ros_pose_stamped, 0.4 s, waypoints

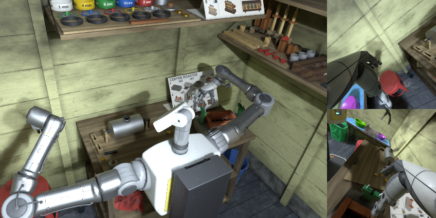R 503 -499 246, -5 4 -100, 26 96 3, 104, tips 9 -10 133, 26 112 135, 7 113 135, -11 43 73. L 483 469 321, 0 0 -100, -100 0 0, 104, tips 9 10 133, 25 -112 135, 7 -113 135, -11 -113 131. Base. Camera -594 500 1202, 69 -43 -58, -49 -87 7
right_pose: {position: {x: 0.5027, y: -0.4990, z: 0.2463}, orientation: {x: -0.133, y: -0.991, z: -0.018, w: 0.028}}
right_gripper: {position: 0.1037}
right_thumb: {thumb_x: 0.0088, thumb_y: -0.0099, thumb_z: 0.1331}
right_index: {index_x: 0.0258, index_y: 0.1121, index_z: 0.1350}
right_middle: {middle_x: 0.0070, middle_y: 0.1125, middle_z: 0.1351}
right_ring: {ring_x: -0.0107, ring_y: 0.0435, ring_z: 0.0734}
left_pose: {position: {x: 0.4832, y: 0.4690, z: 0.3214}, orientation: {x: 0.707, y: -0.707, z: -0.001, w: 0.001}}
left_gripper: {position: 0.1037}
left_thumb: {thumb_x: 0.0088, thumb_y: 0.0099, thumb_z: 0.1331}
left_index: {index_x: 0.0249, index_y: -0.1125, index_z: 0.1348}
left_middle: {middle_x: 0.0065, middle_y: -0.1125, middle_z: 0.1353}
left_ring: {ring_x: -0.0113, ring_y: -0.1132, ring_z: 0.1313}
base: {forward: 0.0000, left: 0.0000, turn_left: 0.000}

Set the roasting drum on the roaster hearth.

right_pose: {position: {x: 0.5111, y: -0.4736, z: 0.2554}, orientation: {x: -0.130, y: -0.991, z: -0.017, w: 0.029}}
right_gripper: {position: 0.0904}
right_thumb: {thumb_x: 0.0099, thumb_y: -0.0002, thumb_z: 0.1332}
right_index: {index_x: 0.0257, index_y: 0.1035, index_z: 0.1352}
right_middle: {middle_x: 0.0070, middle_y: 0.1033, middle_z: 0.1351}
right_ring: {ring_x: -0.0110, ring_y: 0.0439, ring_z: 0.0715}
left_pose: {position: {x: 0.4830, y: 0.4689, z: 0.3216}, orientation: {x: 0.707, y: -0.707, z: 0.000, w: 0.000}}
base: {forward: 0.0006, left: 0.0000, turn_left: 0.000}
